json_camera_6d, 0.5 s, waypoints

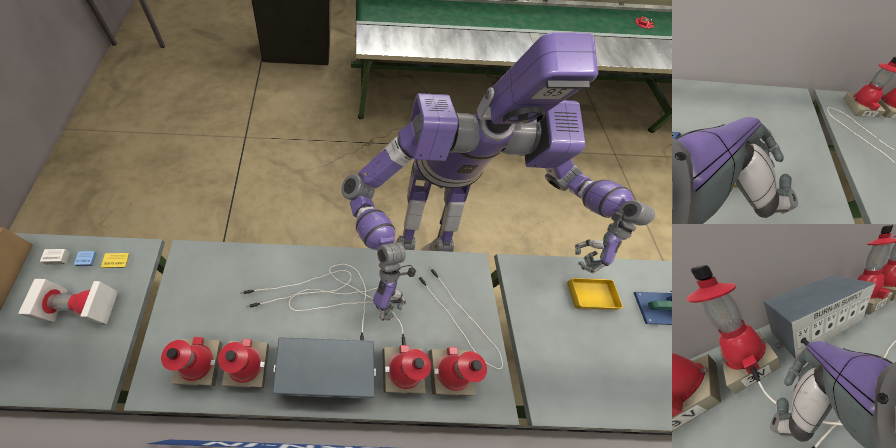R 206 300 1163, 51 67 54, -72 67 -15, 11, tips 17 29 106, 17 66 108, 6 43 74, -10 40 66. L 832 121 1192, -63 28 73, -17 -96 23, 11, tips 17 -28 106, 17 -65 108, 6 -43 75, -10 -40 66. Base. Camera 1254, 3 -48 -88
{"right": {"position": [0.206, 0.300, 1.163], "rotation": [0.461, 0.314, -0.830, -0.725, 0.673, -0.148], "gripper": 0.011, "thumb": [0.017, 0.029, 0.106], "index": [0.017, 0.066, 0.108], "middle": [0.006, 0.043, 0.074], "ring": [-0.010, 0.040, 0.066]}, "left": {"position": [0.832, 0.121, 1.192], "rotation": [-0.761, -0.016, -0.649, -0.172, -0.959, 0.225], "gripper": 0.011, "thumb": [0.017, -0.028, 0.106], "index": [0.017, -0.065, 0.108], "middle": [0.006, -0.043, 0.075], "ring": [-0.010, -0.040, 0.066]}, "base": [0.000, 0.000, 0.000]}

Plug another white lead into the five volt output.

{"right": {"position": [0.172, 0.274, 1.199], "rotation": [0.775, -0.057, -0.630, -0.262, 0.878, -0.401], "gripper": 0.012, "thumb": [0.017, 0.029, 0.106], "index": [0.017, 0.066, 0.108], "middle": [0.006, 0.043, 0.074], "ring": [-0.010, 0.040, 0.066]}, "left": {"position": [0.833, 0.121, 1.192], "rotation": [-0.761, -0.016, -0.649, -0.172, -0.959, 0.225], "gripper": 0.011, "thumb": [0.017, -0.028, 0.106], "index": [0.018, -0.065, 0.107], "middle": [0.006, -0.043, 0.075], "ring": [-0.010, -0.040, 0.066]}, "base": [0.000, 0.000, 0.000]}
